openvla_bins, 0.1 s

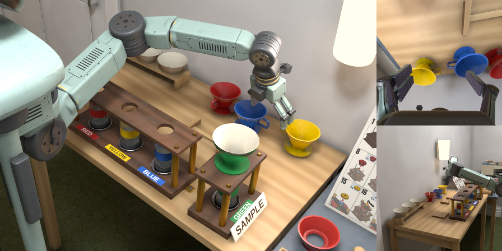R 236 -35 1291, 19 62 76, -64 -51 57, 112. Base. Camera 906, 6 -78 -62

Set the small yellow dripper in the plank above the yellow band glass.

143 131 132 131 119 117 237 128 128 128
